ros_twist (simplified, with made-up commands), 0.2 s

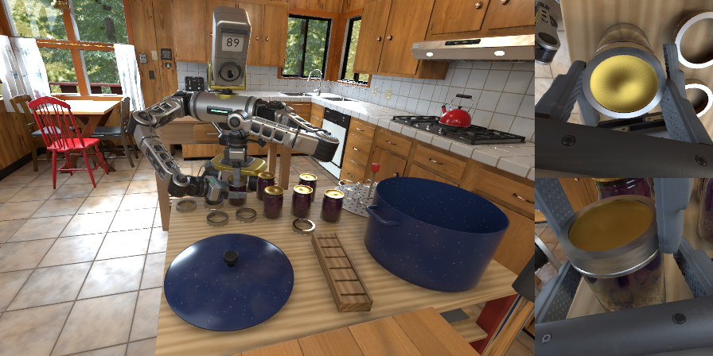R 303 176 57, -73 64 -26, 66 75 0, 88. L 303 174 99, 0 0 -100, 92 39 0, 70. Base. Camera 1068 542 482, -87 -29 -41, -34 94 5

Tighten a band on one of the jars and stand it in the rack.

right_twist: {linear: {x: 0.000, y: 0.000, z: 0.000}, angular: {x: 0.00, y: 0.00, z: 0.00}}
right_gripper: {position: 0.088}
left_twist: {linear: {x: 0.000, y: 0.000, z: 0.000}, angular: {x: 0.00, y: 0.00, z: 0.00}}
left_gripper: {position: 0.058}
cmd_vel: {linear: {x: 0.000, y: 0.000}, angular: {z: 0.00}}
